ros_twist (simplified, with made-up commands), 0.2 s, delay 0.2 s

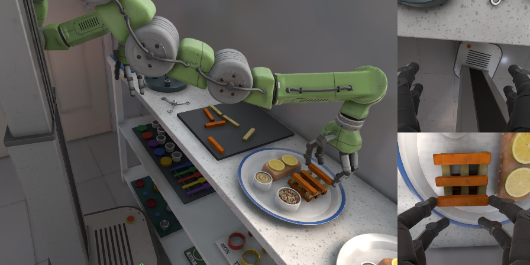R 607 -416 63, -1 0 -100, -15 99 0, 72, tips 18 -45 146, 18 43 147, -18 30 145, -18 -31 146. L 184 187 70, 0 0 -100, 22 -98 0, 126, tips 18 74 147, 18 -74 147, -18 -74 147, -18 74 147. Base. Camera 30 -806 565, 35 74 -58, 93 -37 9

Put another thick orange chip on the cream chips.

right_twist: {linear: {x: 0.000, y: 0.000, z: 0.000}, angular: {x: 0.00, y: 0.00, z: 0.00}}
right_gripper: {position: 0.058}
right_thumb: {thumb_x: 0.000, thumb_y: 0.000, thumb_z: 0.000}
right_index: {index_x: 0.000, index_y: 0.000, index_z: 0.000}
right_middle: {middle_x: 0.000, middle_y: 0.000, middle_z: 0.000}
right_ring: {ring_x: 0.000, ring_y: 0.000, ring_z: 0.000}
left_twist: {linear: {x: -0.002, y: 0.001, z: 0.000}, angular: {x: 0.00, y: 0.00, z: 0.00}}
left_gripper: {position: 0.126}
left_thumb: {thumb_x: 0.000, thumb_y: 0.000, thumb_z: 0.000}
left_index: {index_x: 0.000, index_y: 0.000, index_z: 0.000}
left_middle: {middle_x: 0.000, middle_y: 0.000, middle_z: 0.000}
left_ring: {ring_x: 0.000, ring_y: 0.000, ring_z: 0.000}
cmd_vel: {linear: {x: 0.000, y: 0.000}, angular: {z: 0.00}}
